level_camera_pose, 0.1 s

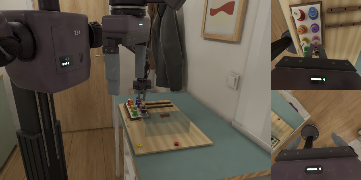R -13 109 368, 0 100 0, -40 0 -92, 110. L 44 449 1096, 0 100 0, 100 0 3, 19. Base. Camera 559, 0 34 94, 100 -1 0
R497527342500600500460500408110 L511612524500600500600500503019 B500500500

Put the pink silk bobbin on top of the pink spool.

L511613524500600500600500503000
